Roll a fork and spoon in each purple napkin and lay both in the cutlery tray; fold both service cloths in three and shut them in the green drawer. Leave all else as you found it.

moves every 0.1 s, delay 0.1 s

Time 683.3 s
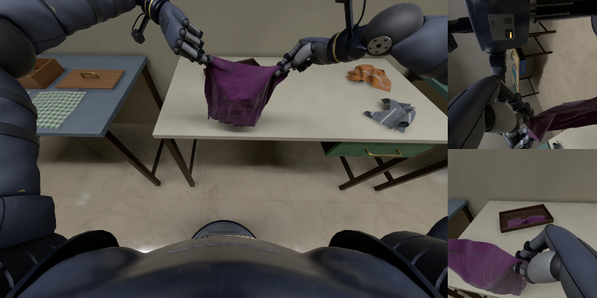C557 R542559361436576509514500599000t516540625i523549625m506548626r490543556l478542551e630533277 L489551361581558508490501599000t513455624i525454624m507447627r490457556l478458551e416522314 E500557

R491496504500502497500 L487503504500497502500
R491496505 L488503505500497502500
R491496505500501498500 L488503505499496503500e496496497
R491497504499501498500 L488503505499496503500
R491497504499501498500 L488503504500497502500
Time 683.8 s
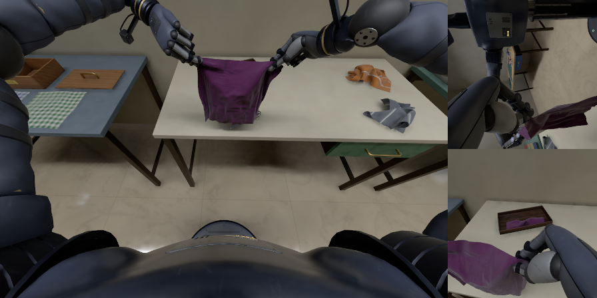C557 R538557364439579510516500599000t516540625i523549625m506548626r490543556l478542551e626529283 L482553364577563513482501598000t513455624i525454624m507447627r490457556l478458551e412522312 E500557

R491496504500501497500 L487503504500497502500
R490496504500501497500 L487502504500497503500
R490496504500501498500 L487502505500497503500
R492497504500501498500 L488502504500497503500
R495498502500501499500 L493502502
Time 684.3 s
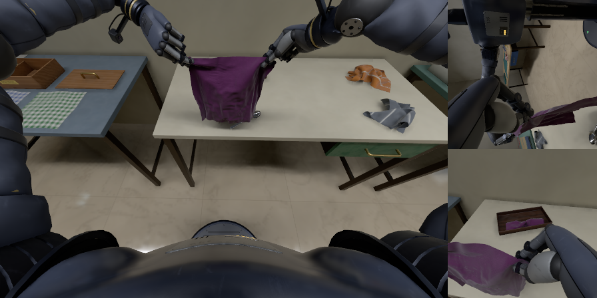C557 R533556366443582511518500598000t516540625i523549625m506548626r490543556l478542551e621526288 L474555367573566518477500597000t513455624i525454624m507447627r490457556l478458551e410522311 E500557

L498501501500499500500
L501500500i494512494
hold
hold
hold
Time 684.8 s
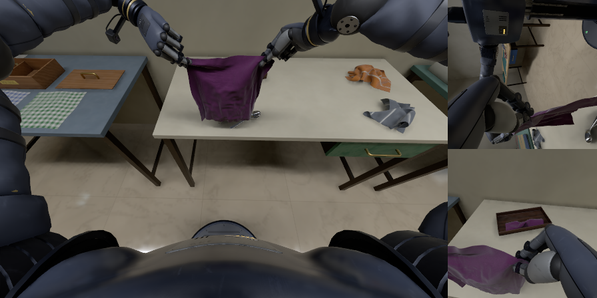C557 R532555367444582511519500598000t516540625i523549625m506548626r490543556l478542551e620525290 L473555368572567519475500597000t513455624i525453625m507446628r490457556l478458551e409522311 E500557

hold
hold
hold
hold
hold
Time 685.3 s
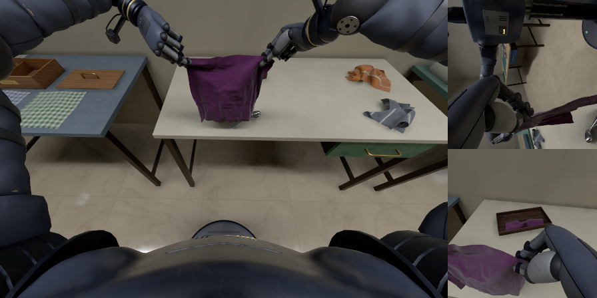C557 R532555367444582511519500598000t516540625i523549625m506548626r490543556l478542551e620525290 L473555368572567519475500597000t513455624i525453625m507446628r490457556l478458551e409522311 E500557

hold
hold
hold
hold
hold
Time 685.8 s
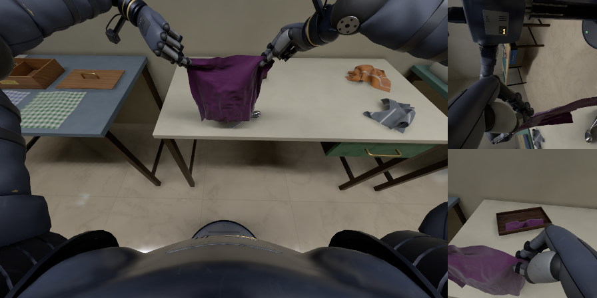C557 R532555367444582511519500598000t516540625i523549625m506548626r490543556l478542551e620525290 L473555368572567519475500597000t513455624i525453625m507446628r490457556l478458551e409522311 E500557

hold
hold
hold
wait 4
B500500497
B501500490
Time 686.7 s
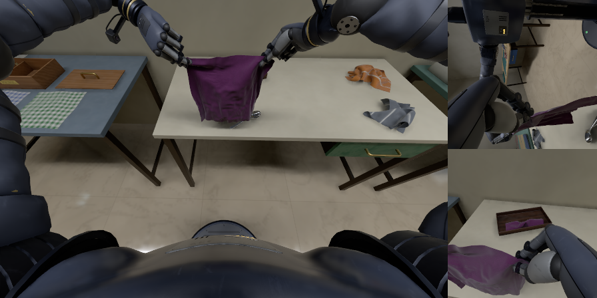C557 R532555367444582511519500598000t516540625i523549625m506548626r490543556l478542551e620525290 L473555368572567519475500597000t513455624i525453625m507446628r490457556l478458551e409522311 E500557

B501500481
B501500472
R503500500 L502500500 B502500464
B503500457
L502500500 B503500451
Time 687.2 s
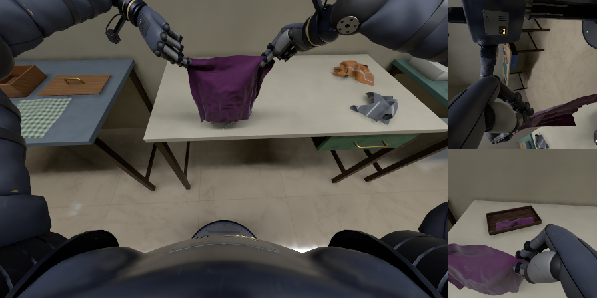C557 R532555367444582511519500598000t516540625i523549625m506548626r490543556l478542551e620525289 L473555368572566519475500597000t513455624i525453625m507446628r490457556l478458551e409522311 E500557

B503500445
B503500439
B504500433
B504500429
R502500500 B504500426
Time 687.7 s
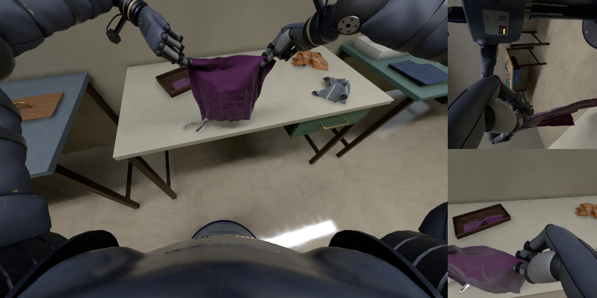C557 R532555367444582511519500598000t516540625i523549625m506547625r490543556l478542551e620525289 L474555368572566519475500597000t513455624i525453625m507446628r490457556l478458551e410522311 E500557

L501499500 B505500423
B505500420
R500499499 L501500500500501500500 B505500419
B504500419
B504500420
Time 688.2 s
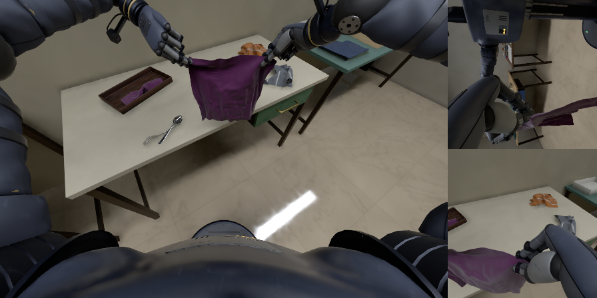C557 R533555367444582511519500598000t517540625i523549625m506547625r490543556l478542551e620525289 L474555368572567518476500597000t513456624i525453625m507446628r490457556l478458551e410522311 E500557

B505500422
L499499498 B505500424
B504500427
B504500431
B504500437
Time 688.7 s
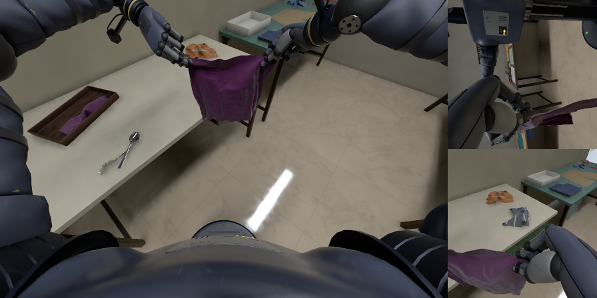C557 R532555367444582511519500598000t517540625i523549625m506546625r490543556l478542551e620525289 L474556368572567518476500597000t513456624i525453625m507446628r490457556l478458551e410522311 E500557

B504500442
R499500500 B503500449
R498500500 L498500500 B503500456
B502500463
L498500499500499500500 B502500470
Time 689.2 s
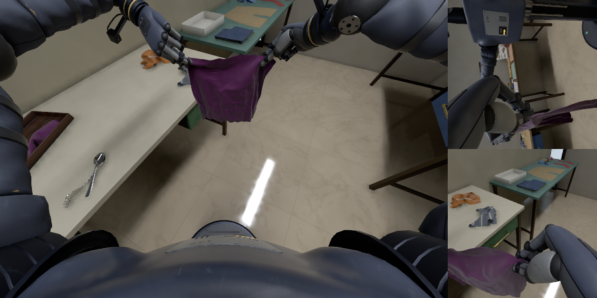C557 R532555367443582511519500598000t517540625i523549625m506546625r490543556l478542551e620525289 L474555368572567518476500597000t513456624i525453625m507446628r490457556l478458551e410522311 E500557

B501500479
B501500487
R498500500 L498500500
B506500500
B515500501
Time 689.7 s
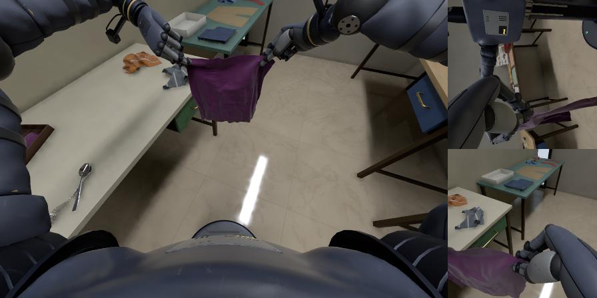C557 R532555367444582511519500598000t517540625i523549625m506546625r490543556l478542551e620525290 L473555368572567518475500597000t513456624i525453625m507446628r490457556l478458551e409522311 E500557

B526500501
B537500500
B546500500
B552500500
B557500500
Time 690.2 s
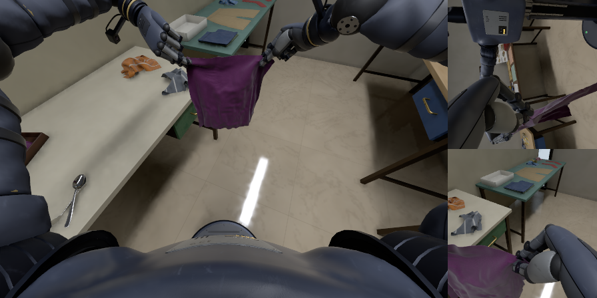C557 R532555367444582511519500598000t517540625i523549625m506546625r490543556l478542551e620525290 L473555368572567519475500597000t513456624i525453625m507446628r490457556l478458551e409522312 E500557

B561500500
B563500501
B563500501
B561500501
L500499499 B556500501
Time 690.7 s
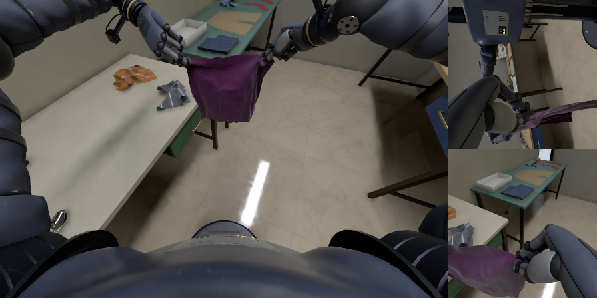C557 R532555367444582511519500598000t517540625i523549625m506546625r490543556l478542551e620525289 L473556368572567518475500597000t513456624i525453625m507446628r490457556l478458551e409522311 E500557

B550500502
B543500501
B534500501
B523500501
B513500500
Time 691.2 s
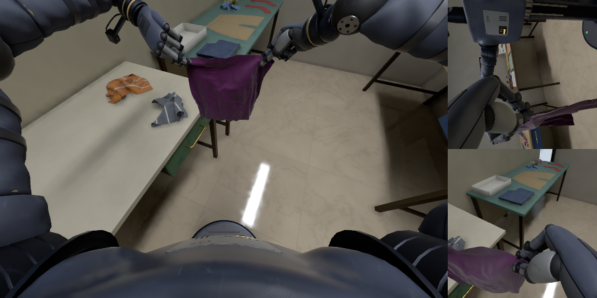C557 R532556367444582511519500598000t517540625i523549625m506546625r490543556l478542551e620525289 L473556367572567518475500597000t513456624i525453625m507446628r490457556l478458551e409522310 E500557

B504500502
B500500507
B500500516
B501500525
R497501502 B502500533
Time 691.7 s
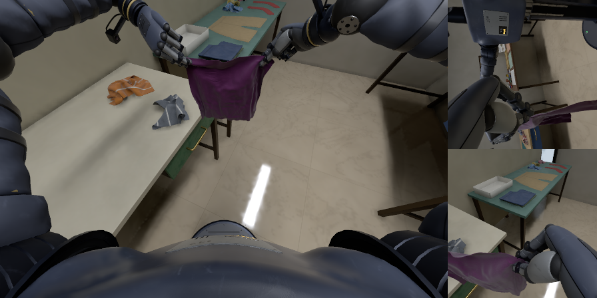C557 R532555367443582511519500598000t517540625i523549625m506546625r490543556l478542551e619525290 L473555368572567519475500597000t513455624i525453625m507446628r490457556l478458551e409522312 E500557

L497501501 B503500541
B503500547
R499499499 B503500553
B503500559
B503500565
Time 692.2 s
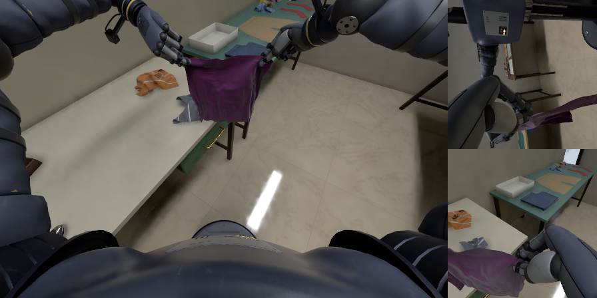C557 R532555367444582511519500598000t517540625i523549625m506546625r490543556l478542551e620525290 L473555368572567518475500597000t513455624i525453625m507446628r490457556l478458551e409522311 E500557

R499500501 B504500570
L498500500 B505500574
B504500576
B504500578
B505500580
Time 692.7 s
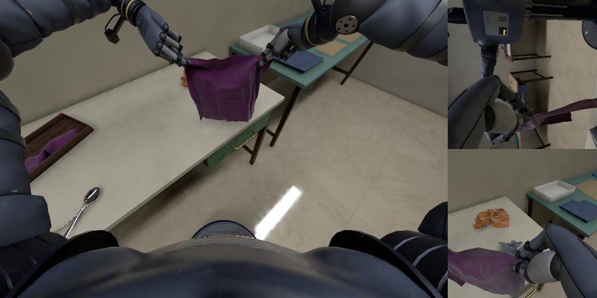C557 R531556367444582511519500598000t517541625i523549625m506547625r490543556l478542551e619525290 L473556368572567518475500597000t513455624i525453625m507446628r490457556l478458551e409522311 E500557

B505500581
B504500580
B504500579
B505500577
B505500573
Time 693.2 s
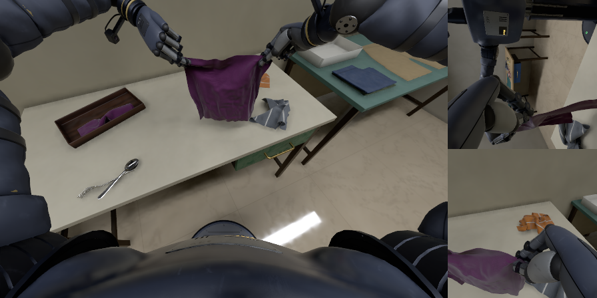C557 R531556367444582511519500598000t517541625i523549625m506547625r490543556l478542551e620525290 L473556368572567518475500597000t513455624i525453625m507446628r490457556l478458551e409522311 E500557

B504500569
B503500565
B503500559
L501499499 B504500553
B503500546
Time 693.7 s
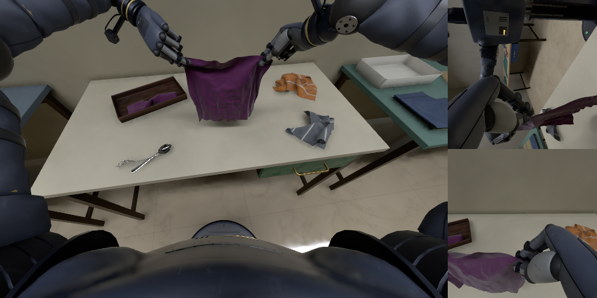C557 R531555367444582511519500598000t516541625i523549625m506547626r490543556l478542551e620525290 L473555368572567518475500597000t513455624i525453625m507446628r490457556l478458551e409522311 E500557

B502500539
R502500499 B502500531
B502500523
L502500499 B501500515
R502500500
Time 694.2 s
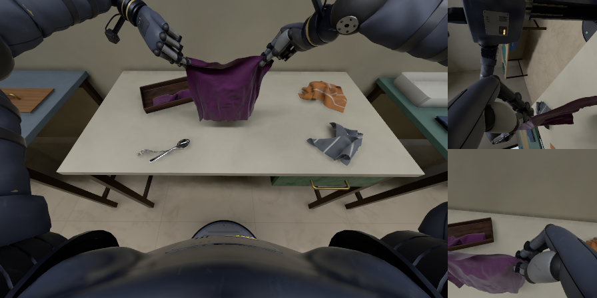C557 R532555367444582511519500598000t516541625i523549625m506547626r490543556l478542551e620525290 L473555368572567518475500597000t513455624i525453625m507446628r490457556l478458551e409522311 E500557

hold
L501499500
hold
hold
hold
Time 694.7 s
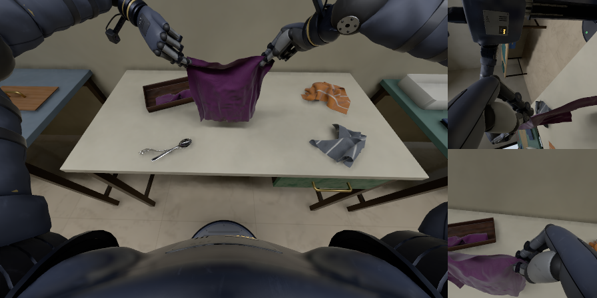C557 R532555367444582511519500598000t516541625i523549625m506547626r490543556l478542551e620525290 L473555368572567518475500597000t513455624i525453625m507446628r490457556l478458551e409522311 E500557

hold
hold
hold
hold
hold
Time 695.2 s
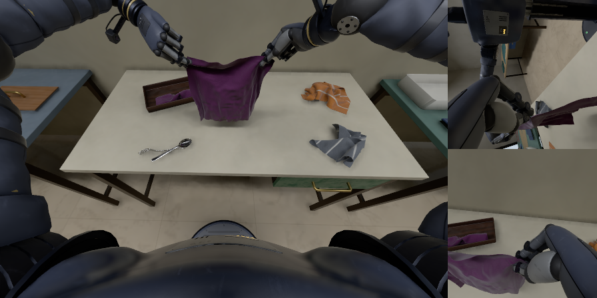C557 R532555367444582511519500598000t516541625i523549625m506547626r490543556l478542551e620525290 L473555368572567518475500597000t513455624i525453625m507446628r490457556l478458551e409522311 E500557

hold
hold
hold
R500501506501499498500 L500501506500498500500
R499503513501498495500 L500503512500495501500
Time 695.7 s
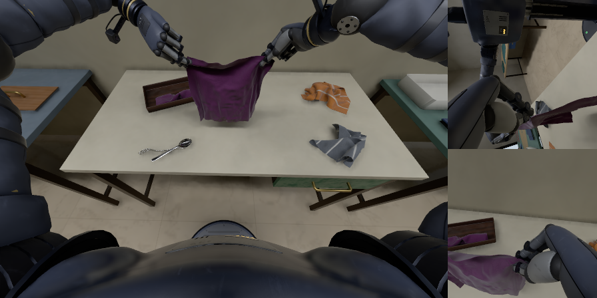C557 R532555367444582511519500598000t516541625i523549625m506547626r490543556l478542551e620525290 L473555368572567518475500597000t513455624i525453625m507446628r490457556l478458551e409522311 E500557

R499504516501498494500 L500505515499494501500
R499504515502498494500 L500505515499494501500
R499504514502498494500 L500504514500494501500
R500503514502499494500 L500503513500494501500
R500502514502499494500 L500503513500494501500
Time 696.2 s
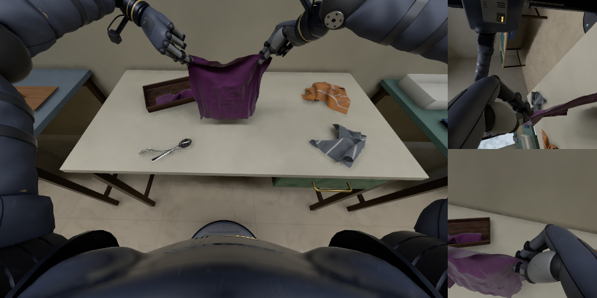C557 R532558375452587511515496599000t516541625i523549625m506547626r490543556l478542551e615524295 L473558375569568525465500594000t513455624i525453625m507446628r490457556l478458551e413524313 E500557

R499503514502498494500 L500504514500495500500
R499504515502498494500 L500504515500495500500
R499504515501498495500 L500504514500494501500
R499503515501498495500e489494507 L501503514500494501500
R499503514502499494500e489495507 L500503514500494501500
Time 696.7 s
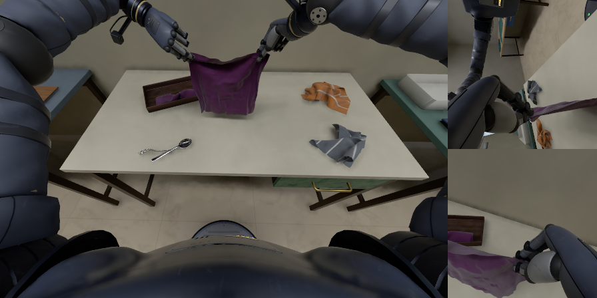C557 R532560383462592512511492599000t516541625i523549625m506547625r490543556l478542551e610524300 L473560384565569532456500590000t513455624i525453625m507446628r490457556l478458551e418526316 E500557

R499503514502499494500e489498508 L500504513500494501500
R500503514502498494500 L500504514500494501500
R499503515502498494500 L501504515500495501500
R500504514502498494500 L501504513500495501500
R500503508 L500502508
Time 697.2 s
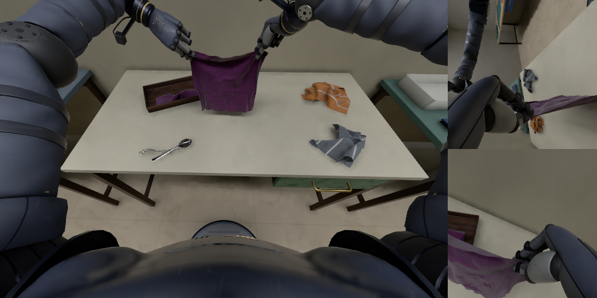C557 R532562391472595514506487599000t516541625i523549625m506547625r490543556l478542551e603522304 L473562392560570538446500584000t513455624i525453625m507446628r490457556l478458551e426530320 E500557

L500500502500499500500
hold
hold
hold
hold
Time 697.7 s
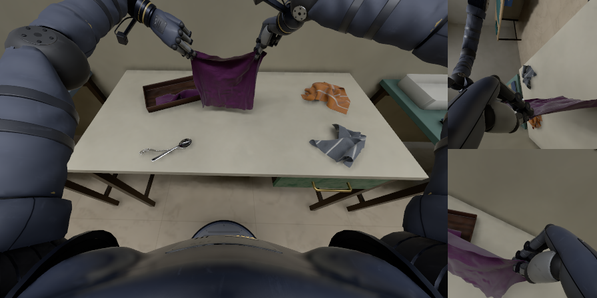C557 R532563393475596515505486599000t516541625i523549625m506547625r490543556l478542551e602523306 L473563394559571540444500583000t513455624i525453625m507446628r490457556l478458551e428531321 E500557

L499500501
L499500501
hold
hold
hold
